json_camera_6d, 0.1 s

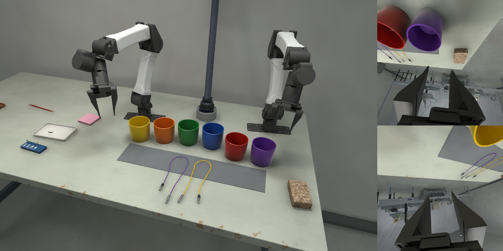R -309 -44 991, 22 96 -18, 95 -17 26, 50. L 337 13 941, -26 96 3, 89 25 -37, 50. Camera 691, 2 -83 -55
{"right": {"position": [-0.309, -0.044, 0.991], "rotation": [-0.218, 0.228, 0.949, 0.951, -0.167, 0.259], "gripper": 0.050}, "left": {"position": [0.337, 0.013, 0.941], "rotation": [0.362, 0.067, 0.930, 0.895, 0.254, -0.367], "gripper": 0.050}}

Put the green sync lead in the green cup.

{"right": {"position": [-0.309, -0.044, 0.991], "rotation": [-0.218, 0.226, 0.949, 0.951, -0.168, 0.258], "gripper": 0.050}, "left": {"position": [0.373, 0.017, 0.927], "rotation": [0.321, 0.055, 0.946, 0.918, 0.229, -0.325], "gripper": 0.050}}
